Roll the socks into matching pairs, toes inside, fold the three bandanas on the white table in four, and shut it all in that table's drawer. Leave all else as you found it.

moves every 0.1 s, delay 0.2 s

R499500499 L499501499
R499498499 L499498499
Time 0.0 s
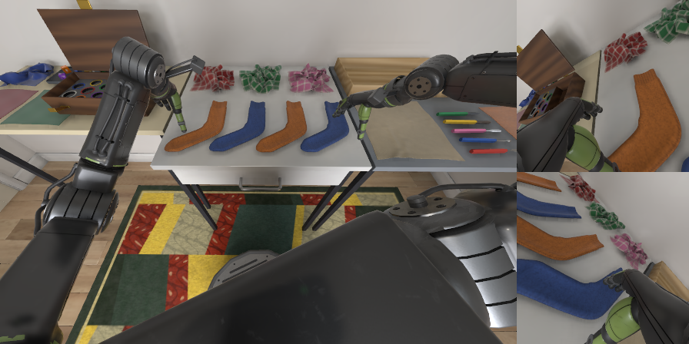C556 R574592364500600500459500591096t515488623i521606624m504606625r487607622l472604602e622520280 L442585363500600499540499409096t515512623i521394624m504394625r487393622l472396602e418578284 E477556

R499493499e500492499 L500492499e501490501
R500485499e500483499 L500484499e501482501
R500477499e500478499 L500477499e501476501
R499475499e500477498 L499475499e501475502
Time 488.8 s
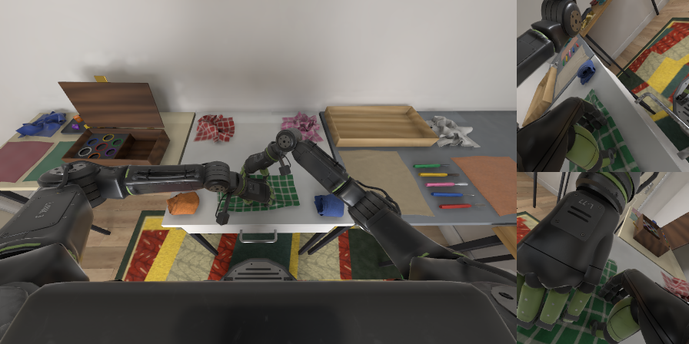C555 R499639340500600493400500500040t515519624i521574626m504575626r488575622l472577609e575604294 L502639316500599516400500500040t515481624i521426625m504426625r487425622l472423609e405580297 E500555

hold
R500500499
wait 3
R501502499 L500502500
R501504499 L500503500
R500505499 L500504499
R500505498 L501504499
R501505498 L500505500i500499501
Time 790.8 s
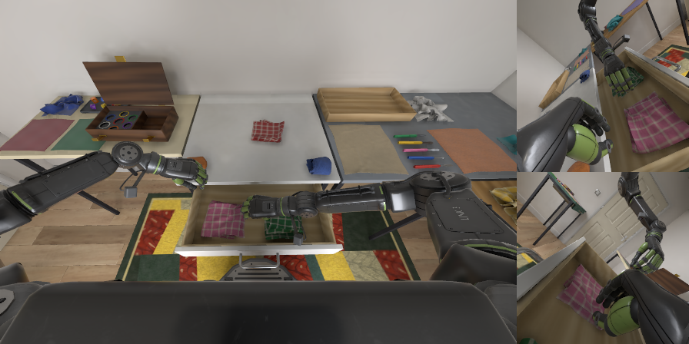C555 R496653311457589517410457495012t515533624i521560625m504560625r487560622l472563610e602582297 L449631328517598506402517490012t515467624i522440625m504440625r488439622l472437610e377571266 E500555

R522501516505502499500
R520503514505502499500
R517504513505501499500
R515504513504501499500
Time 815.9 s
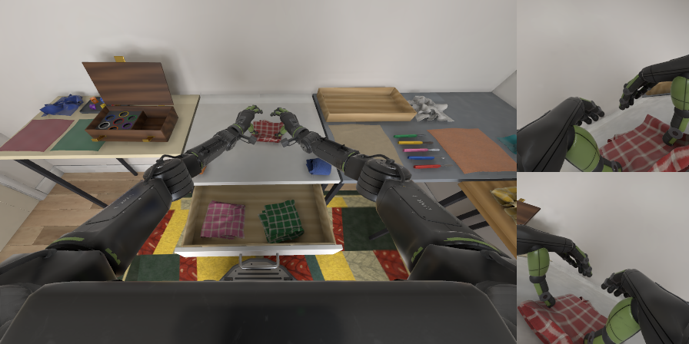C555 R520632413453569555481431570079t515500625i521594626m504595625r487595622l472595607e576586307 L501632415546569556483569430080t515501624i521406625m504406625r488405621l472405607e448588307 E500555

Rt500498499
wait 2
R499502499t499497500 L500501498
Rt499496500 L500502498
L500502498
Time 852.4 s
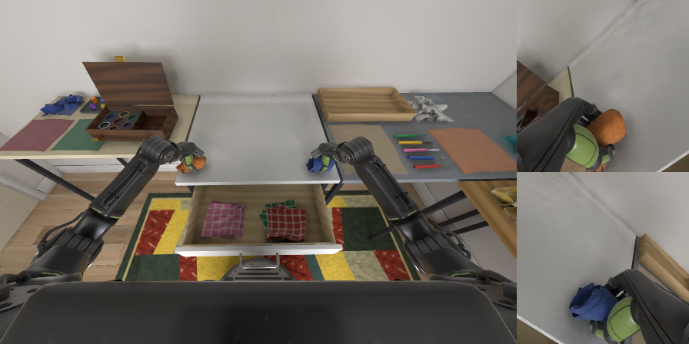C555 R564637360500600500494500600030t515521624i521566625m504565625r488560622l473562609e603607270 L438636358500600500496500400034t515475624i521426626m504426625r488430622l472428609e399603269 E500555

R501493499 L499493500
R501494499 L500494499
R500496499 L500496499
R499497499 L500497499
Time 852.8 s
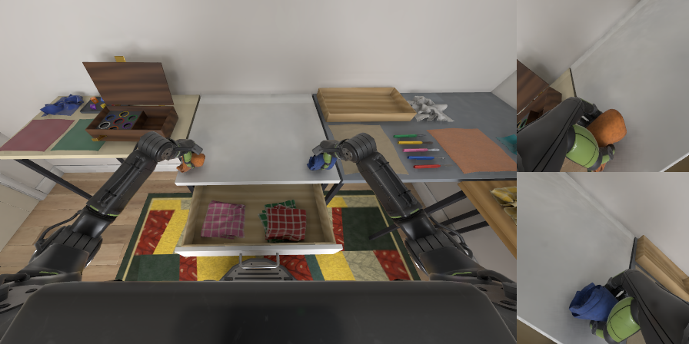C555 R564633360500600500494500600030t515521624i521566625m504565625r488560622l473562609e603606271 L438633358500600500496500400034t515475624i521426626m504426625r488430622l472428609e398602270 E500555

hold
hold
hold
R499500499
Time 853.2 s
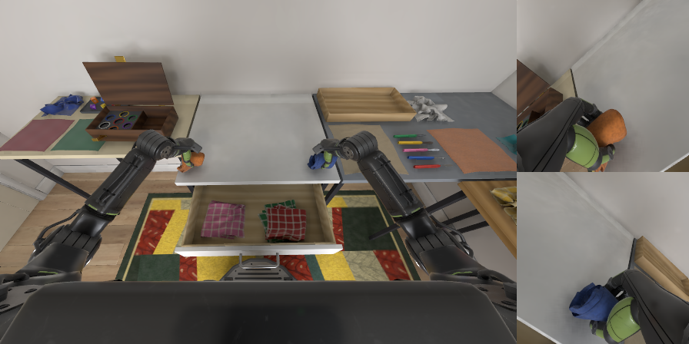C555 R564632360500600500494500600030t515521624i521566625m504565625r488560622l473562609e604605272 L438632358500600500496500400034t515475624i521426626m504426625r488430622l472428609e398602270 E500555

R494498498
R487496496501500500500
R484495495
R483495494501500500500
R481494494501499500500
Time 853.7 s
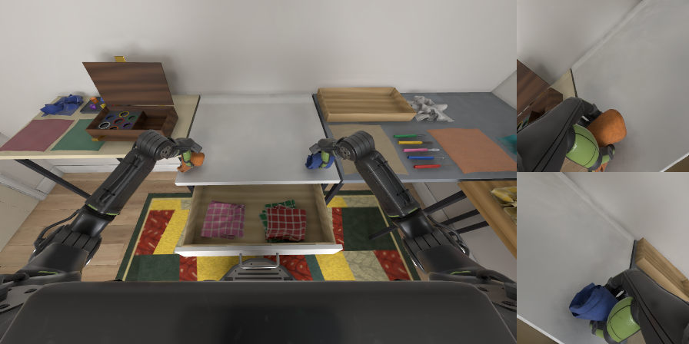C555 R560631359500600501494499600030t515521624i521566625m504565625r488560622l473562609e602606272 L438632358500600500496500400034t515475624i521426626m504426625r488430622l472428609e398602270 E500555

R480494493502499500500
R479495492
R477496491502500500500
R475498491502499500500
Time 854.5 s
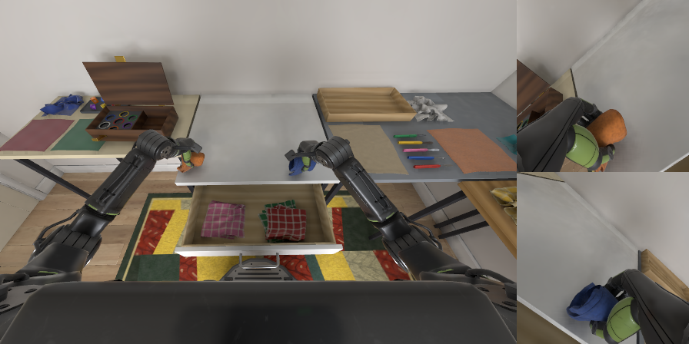C555 R541627352500600506492494600030t515521624i521566625m504565625r488560622l473562609e594610274 L438632358500600500496500400034t515475624i521426626m504426625r488430622l472428609e398602270 E500555

R469502484503499500500
R469502484503499501500
R469502483503499501500
R471503483503500500500
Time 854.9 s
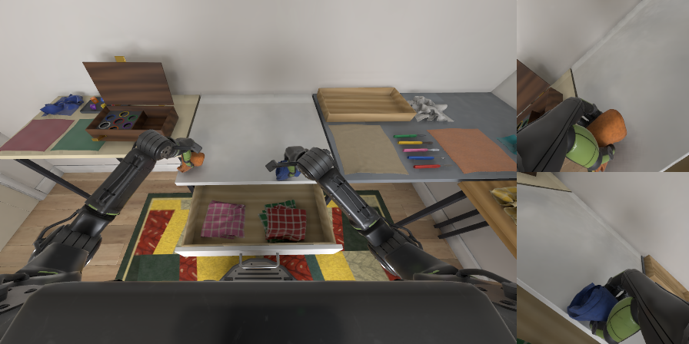C555 R528627346500599511491489599030t515521624i521566625m504565625r488560622l473562609e587615274 L438632358500600500496500400034t515475624i521426626m504426625r488430622l472428609e398602270 E500555

R471503484503500500500
R472502486503499500500
R474503488503499500500
R477505489503500501500
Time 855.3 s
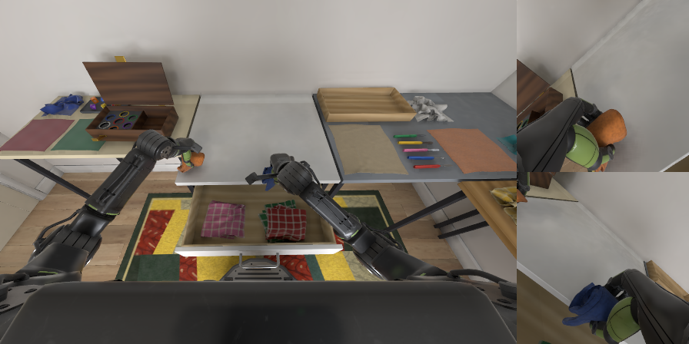C555 R515628339499599515491485598030t515521624i521566625m504565625r488560622l473562609e579618272 L438632358500600500496500400034t515475624i521426626m504426625r488430622l472428609e398602271 E500555

R479506490503500501500e487503499
R480508491503500500500
R482510493503500500500
R483511493503500501500
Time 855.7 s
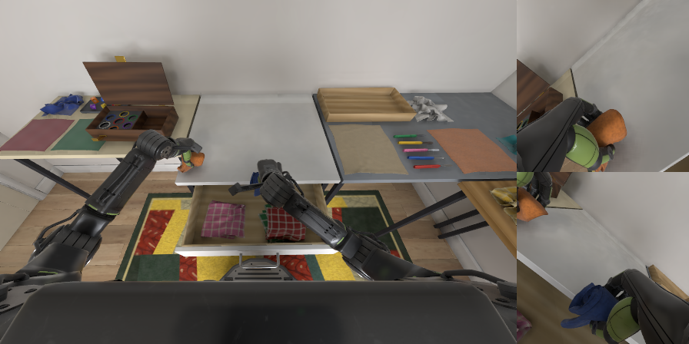C555 R505629335499598520491480598030t515521624i521566625m504565625r488560622l473562609e572621271 L438632358500600500496500400034t515475624i521426626m504426625r488430622l472428609e398602271 E500555

R485511493503500501500
R486511494503500500500
R488510495503500500500
R493506496
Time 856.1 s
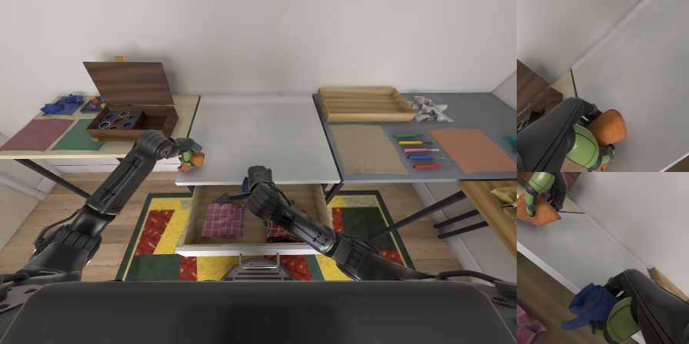C555 R498634333498597524491476597030t515521624i521566625m504565625r488560622l473562609e567622269 L438632358500600500496500400034t515475624i521426626m504426625r488430622l472428609e398602271 E500555

R498503498
hold
hold
hold
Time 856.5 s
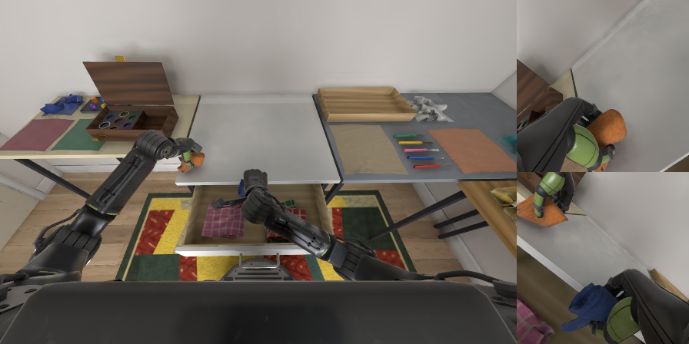C555 R495636332498597526491474596030t515521624i521566625m504565625r488560622l473562609e565623267 L438632359500600500496500400034t515475624i521426626m504426625r488430622l472428609e398602271 E500555

hold
hold
R502505499501500501500
R502510498502500501500
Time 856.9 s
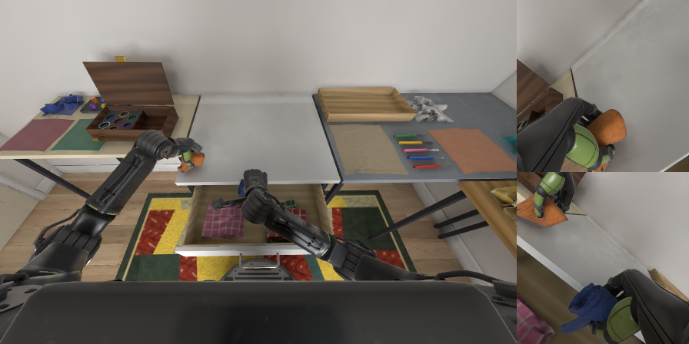C555 R495636332498597526491474596030t515521624i521566625m504565625r488560622l473562609e565623267 L438632359500600500496500400034t515475624i521426626m504426625r488430622l472428609e398602271 E500555

R503515498503499501500
R503518498504499501500
R503520498505500501500e510501493
R502521497505500501500
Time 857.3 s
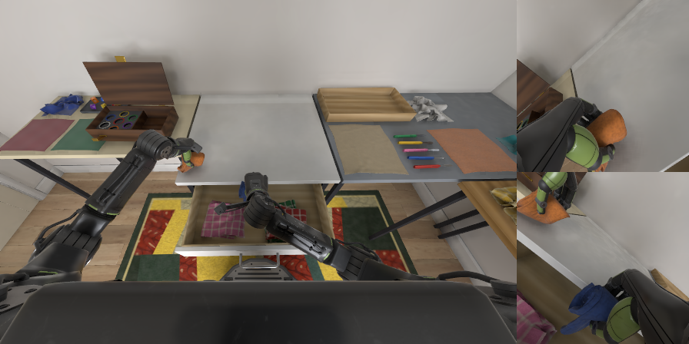C555 R495640332497596529490471595030t515521624i521566625m504565625r488560622l473562609e567624265 L438632359500600500496500400034t515475624i521426626m504426625r488430622l472428609e398602271 E500555

R502520498504500500500
R502519498503500500500
R502516498503500501500
R502513498
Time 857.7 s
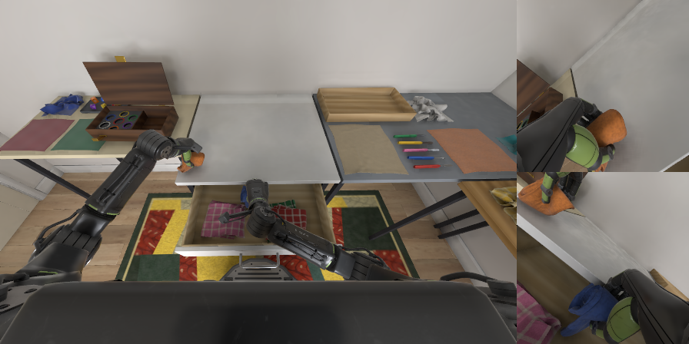C555 R496649331496594535491465593030t515521624i521566625m504565625r488560622l473562609e571624262 L438632359500600500496500400034t515475624i521426626m504426625r488430622l472428609e398602271 E500555

R501507498501500500500
hold
R501501499
hold
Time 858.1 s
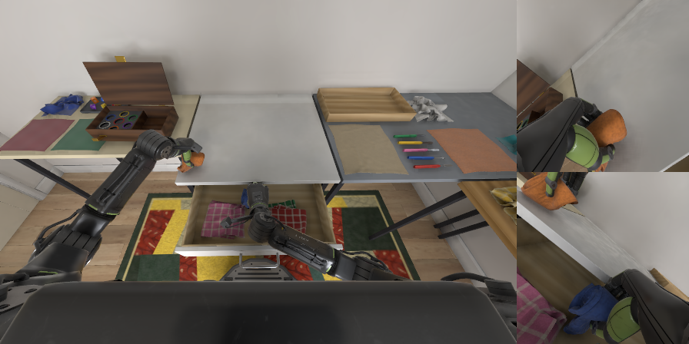C555 R496653331496593537491463592030t515521624i521566625m504565625r488560622l473562609e572625259 L438632359500600500496500400034t515475624i521426626m504426625r488430622l472428609e398602271 E500555

hold
hold
hold
R501500500
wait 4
R501501497
R501502494499500500500
R502502492
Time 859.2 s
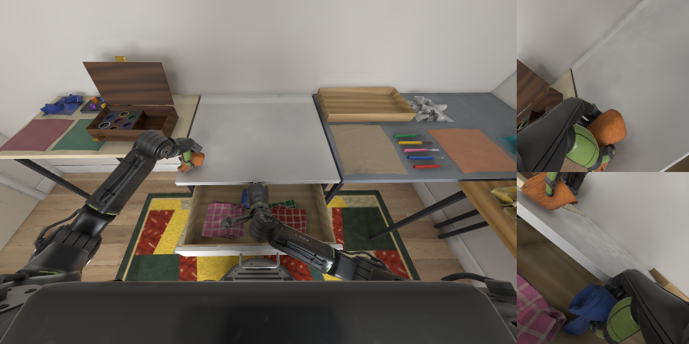C555 R496653331496593537491463592030t515521624i521566625m504565625r488560622l473562609e572625259 L438632359500600500496500400034t515475624i521426626m504426625r488430622l472428609e398602271 E500555

R502502491498500500500
R501503491497500500500
R501505491496500499500
R501506492495500499500
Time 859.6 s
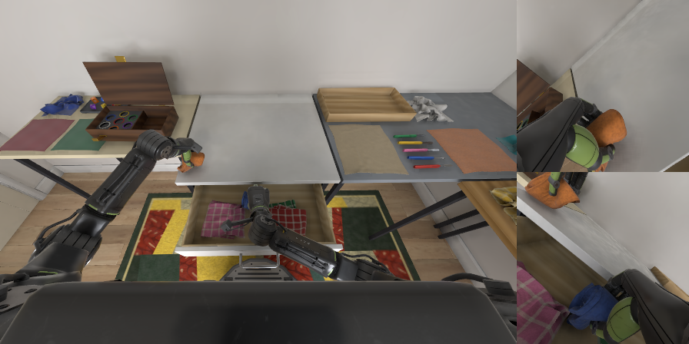C555 R497653328496594534491465593029t515521624i521566625m504565625r488560622l473562609e572625258 L438632359500600500496500400034t515475624i521426626m504426625r488430622l472428609e398602271 E500555

R501506493495500500500
R501506494496500500500
R501505495497500500500
hold
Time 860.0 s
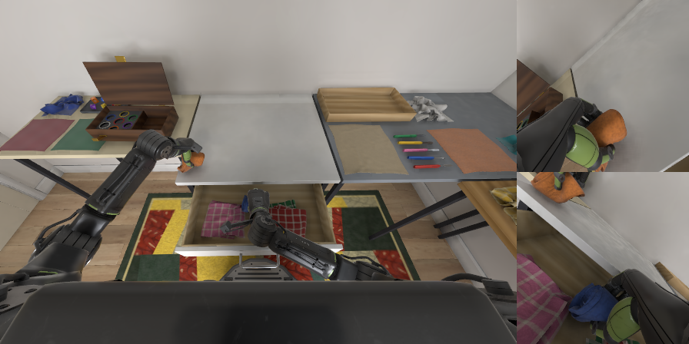C555 R497656324497596528490472595030t515521624i521566625m504565625r488560622l473562609e572625257 L438632359500600500496500400034t515475624i521426626m504426625r488430622l472428609e398602271 E500555

R501502499
hold
hold
hold
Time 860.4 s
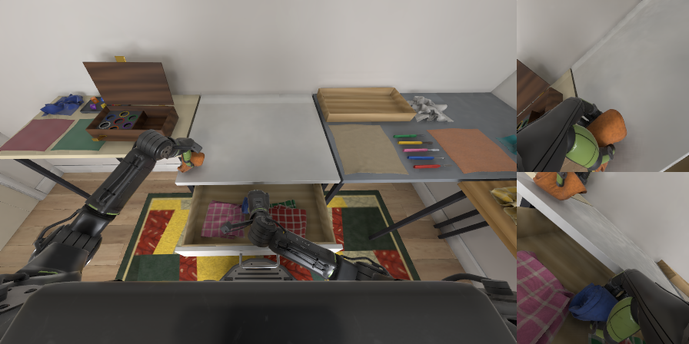C555 R497657324497597526490474596030t515521624i521566625m504565625r488560622l473562609e572626256 L438632359500600500496500400034t515475624i521426626m504426625r488430622l472428609e398602271 E500555

R501502498498500500500
R501504497497500499500e499499504
R501506497496500499500e499499505
R501508497495500500500
R501509498494501500500
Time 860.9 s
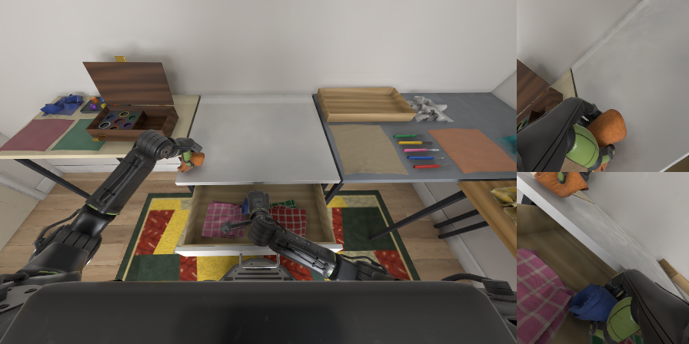C555 R497658323498597523490477597030t515521624i521566625m504565625r488560622l473562609e572626257 L438632359500600500496500400034t515475624i521426626m504426625r488430622l472428609e398602271 E500555

R500509499494501499500
R500509499494500499500
R501508500494500500500
R501507500495500500500
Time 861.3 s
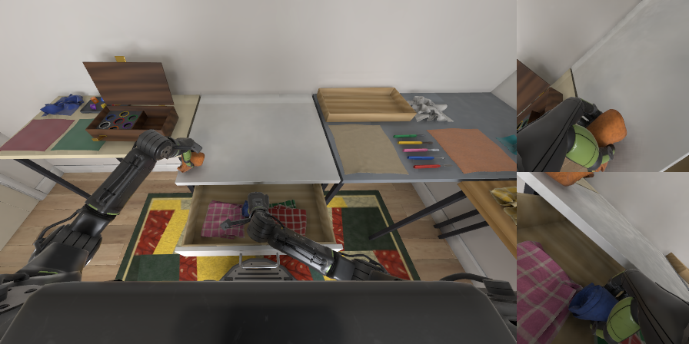C555 R497662322499599514491486599030t515521624i521566625m504565625r488560622l473562609e570625258 L438632359500600500496500400034t515475624i521426626m504426625r488430622l472428609e398602271 E500555

R501506500496500500500
R501504499497500500500
hold
hold
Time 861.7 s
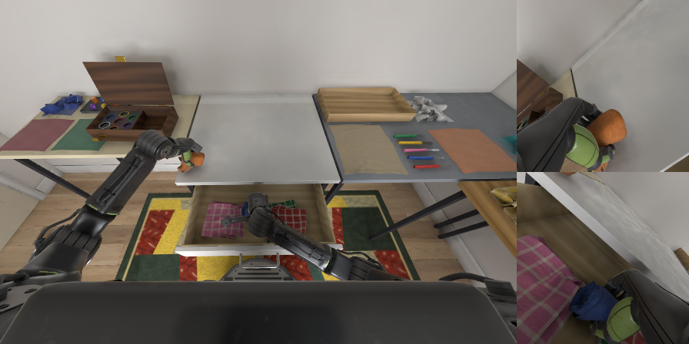C555 R497664322499600507491493599030t515521624i521566625m504565625r488560622l473562609e569625259 L438632359500600500496500400034t515475624i521426626m504426625r488430622l472428609e398602271 E500555

hold
R500501500t500499501i500501501m500501501r500502500l499502500
Rt500494501i500508501m500509501r500510500l499510501
Rt500490501i500515501m500515501r500519500l499517501
Rt500490500i500516500m500517500r500521500l500517500
Rm500512499l501513499
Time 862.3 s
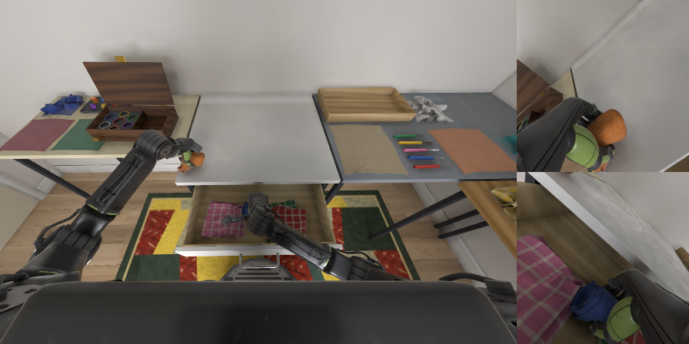C555 R497665322499600506491493599034t515519625i521568625m504567626r488563622l472565610e569625259 L438632359500600500496500400034t515475624i521426626m504426625r488430622l472428609e398602271 E500555

Rr500508499l501509499
hold
hold
hold
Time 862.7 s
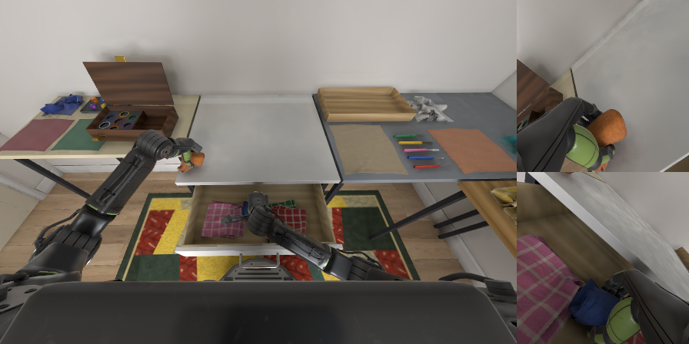C555 R497664322499600507491493599059t515510625i521584626m504584625r488584622l473584610e569625259 L438632359500600500496500400034t515475624i521426626m504426625r488430622l472428609e398602271 E500555

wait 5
R501500499t500489500i500512500m500511500r500511500l500508498
Rt500488500m500512500r500512500
R501499499l500507498
Rl500504498
hold
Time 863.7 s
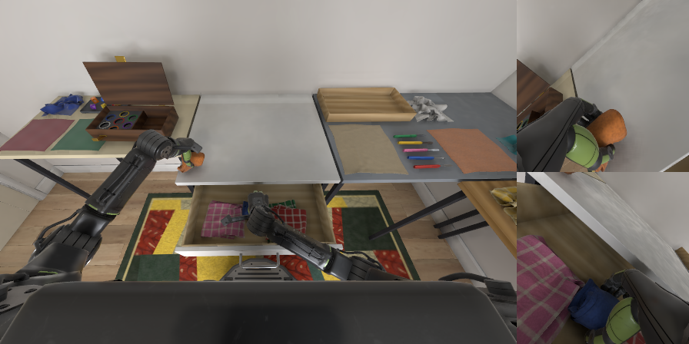C555 R497664322499600507491493599077t515501625i521593626m504593625r488594622l473593608e569625259 L438632359500600500496500400034t515475624i521426626m504426625r488430622l472428609e398602271 E500555

R501500500
hold
Rl500499501
R500500499
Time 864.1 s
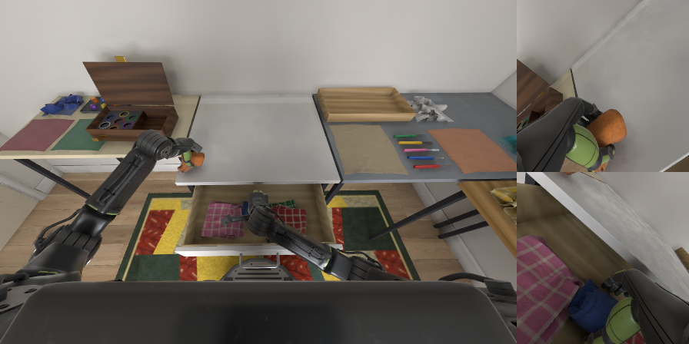C555 R497664322499600507491493599084t515497625i521596626m504596625r488597621l473597606e569625259 L438632359500600500496500400034t515475624i521426626m504426625r488430622l472428609e398602271 E500555

Rl499500500
Rl500501500
hold
R501500499501499500500
R501495497503497500500
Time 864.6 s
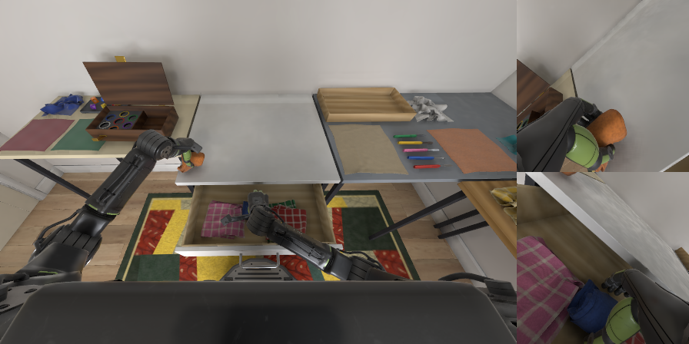C555 R497664322499600507491493599084t515497625i521596626m504596625r488597621l472597606e569625259 L438632359500600500496500400034t515475624i521426626m504426625r488430622l472428609e398602271 E500555

R501489495505496501500 L501500499
R501485495505495501500
R501484495505494501500 L501499499
R502483496504496500500 L502498499501499500500
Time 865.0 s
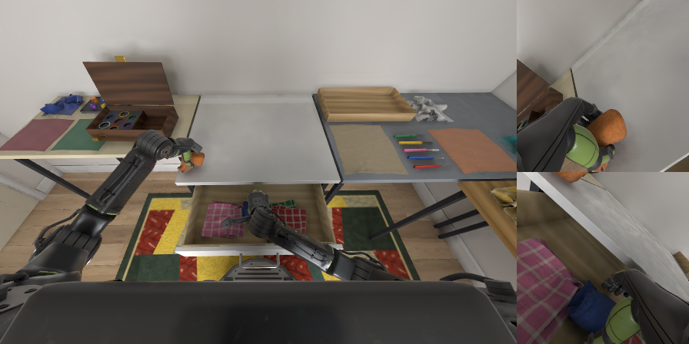C555 R497661321499599510487489599084t515497625i521596626m504596625r488597621l473596607e571625258 L438632359500600500496500400034t515475624i521426626m504426625r488430622l472428609e398602271 E500555

R502482497503498500500e506498505 L502497498503498500500
R502481498503498500500 L504496497503497500500
R503480497502498501500 L505494497503497500500
R503480496502498501500 L507493497503496500500
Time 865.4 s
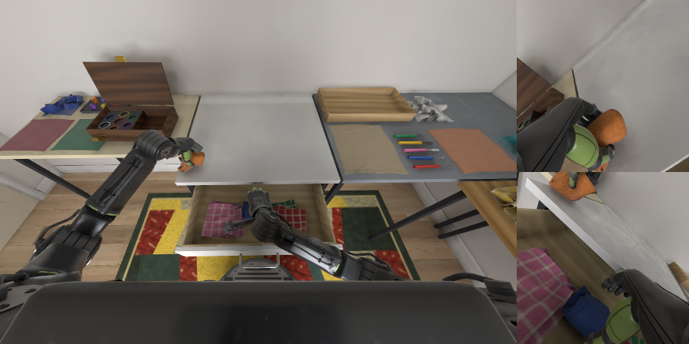C555 R498653320497599516481483597084t515497625i521596626m504596625r488597621l473596607e574624259 L438631358500600502498502400034t515475624i521426626m504426625r488430622l472428609e398602270 E500555

R505480497502498500500 L508494496503496500500
R508482497503497500500 L510496494502498500500
R511484497503496501500 L512497492501500500500
R518486497502495501500 L516497489
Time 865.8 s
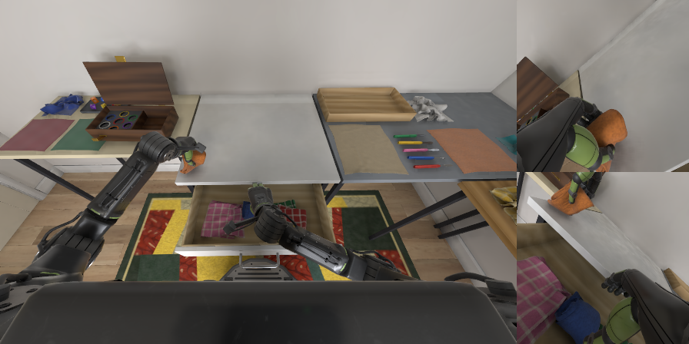C555 R499644319496598520479480596084t515497625i521596626m504596625r488597621l473596607e576624260 L441628358500600506503506400034t515475624i521426626m504426625r488430622l472428609e399603270 E500555

R524486497502494501500 L520497486501501500500
R530486496503494501500e539484499 L523497484
R534487496503494501500 L525498481
R535490496503493501500 L526498480
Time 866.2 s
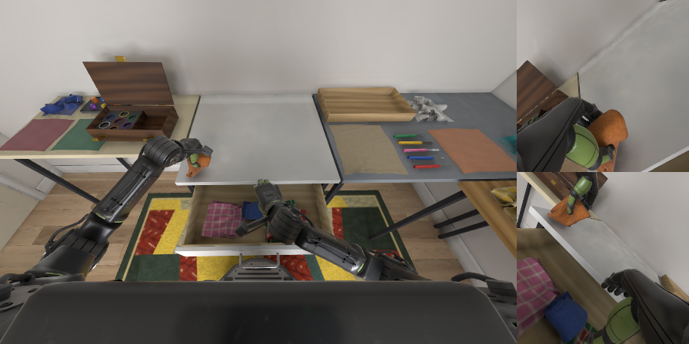C555 R506637318493597523472476593084t515497625i521596626m504596625r488597621l473596607e586621260 L447627353500600508503508400034t515475624i521426626m504426625r488430622l472428609e401605269 E500555

R534493496502493501500 L526499479501501500500
R532496496502494501500 L526501479
R529498497502495501500 L524502480
R528499497502495501500 L524503480
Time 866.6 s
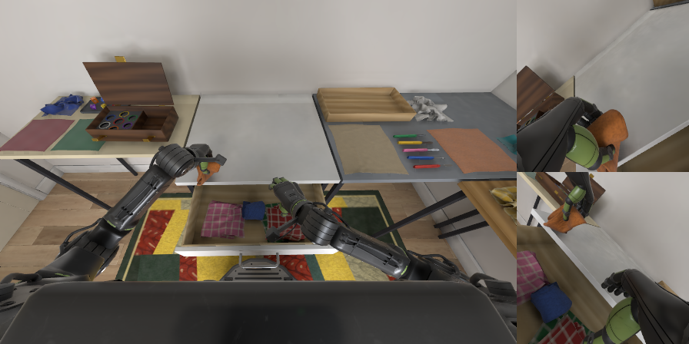C555 R520632317490596526463472589084t515497625i521596626m504596625r488597621l473596607e605611257 L458625345500600509502509400034t515475624i521426626m504426625r488430622l472428609e405609269 E500555

R528499496502495502500 L524505480501501500500
R527499497502495501500 L524507480
R526500497502495501500 L523507480e513508498
R524500497502495501500 L522508480e513507498
